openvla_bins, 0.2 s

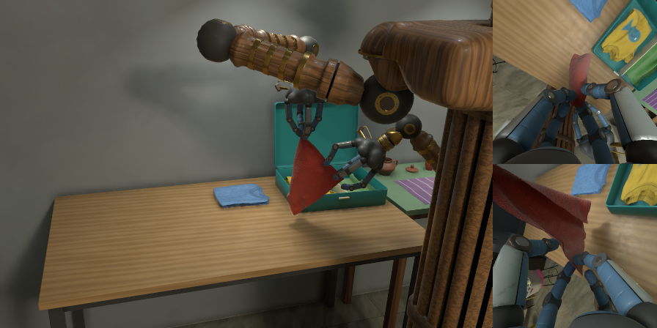R 316 39 1647, -75 57 34, 61 79 1, 78, tips 0 -55 179, 9 0 178, 0 43 179, -10 0 178. L 198 -111 1651, 1 93 36, -11 -36 93, 38, tips 0 30 179, 10 0 178, 0 -28 179, -9 0 177. Base. Camera 872, 3 -93 -37

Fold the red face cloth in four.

136 124 124 120 143 120 102 128 128 128 128 128 128 128 128 128 128 128 128 132 127 134 128 123 126 50 128 128 128 128 128 128 128 128 128 128 128 128 128 128 128
